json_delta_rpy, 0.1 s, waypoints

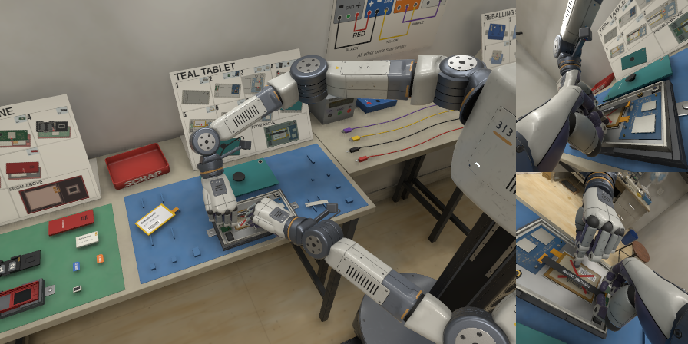R 610 -308 20, 0 0 -100, 1 100 0, 0, tips 18 34 107, 19 54 108, 7 43 69, -9 41 61, -21 40 55. L 541 -279 24, 28 -50 -82, -40 72 -57, 0, tips 21 -44 80, 17 -48 124, 6 -43 74, -10 -41 66, -22 -39 60. Base. Camera 765 274 772, -28 -67 -69, -92 38 0

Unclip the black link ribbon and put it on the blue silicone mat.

{"right": {"position": {"x": 1.1, "y": -0.6, "z": 6.3}, "rotation": {"roll": 0.0, "pitch": 0.5, "yaw": -0.4}, "grip": 0.01, "thumb": {"thumb_x": 0.9, "thumb_y": 5.1, "thumb_z": -2.0}, "index": {"index_x": 0.9, "index_y": -5.8, "index_z": -2.9}, "middle": {"middle_x": -0.1, "middle_y": 0.0, "middle_z": 0.9}, "ring": {"ring_x": -0.1, "ring_y": -0.8, "ring_z": 0.4}, "little": {"little_x": 0.7, "little_y": -1.0, "little_z": 1.4}}, "left": {"position": {"x": 1.1, "y": 0.2, "z": -7.9}, "rotation": {"roll": 0.5, "pitch": 0.4, "yaw": 0.2}, "thumb": {"thumb_x": 0.1, "thumb_y": -0.3, "thumb_z": -0.6}, "index": {"index_x": -1.0, "index_y": -2.0, "index_z": 0.0}, "middle": {"middle_x": 0.0, "middle_y": 0.0, "middle_z": -0.1}, "ring": {"ring_x": -0.2, "ring_y": 0.5, "ring_z": 0.1}, "little": {"little_x": 0.1, "little_y": 0.0, "little_z": 0.4}}, "base": {"forward": 0.1, "left": 0.0, "turn_left": -0.1}}
